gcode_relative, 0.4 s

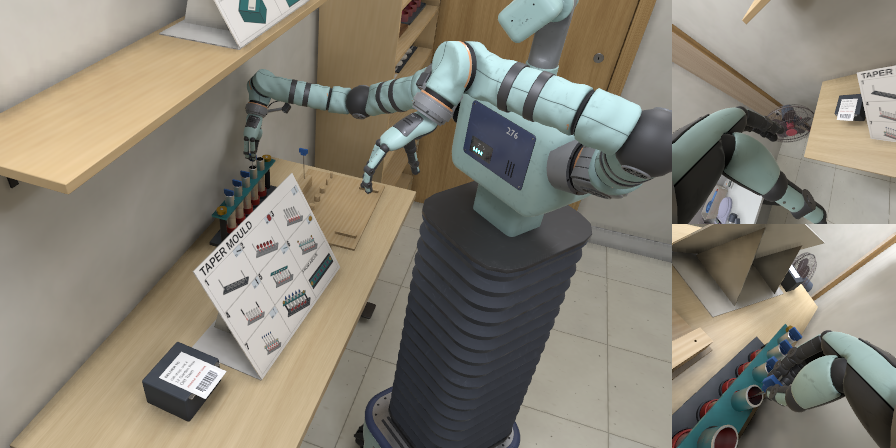R 382 -607 188, 6 -1 -100, 73 68 4, 2, tips 13 32 104, 20 46 105, 5 45 106. L 440 113 551, 0 0 -100, -100 0 0, 81, tips 13 10 103, 18 -89 104, 3 -90 105. Base. Camera 949 743 1067, -43 -67 -61, -86 51 5

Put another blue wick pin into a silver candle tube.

T1 G91 G1 X-0.3 Y0.1 Z-21.8 A0.0 B0.0 C0.0 S0.0
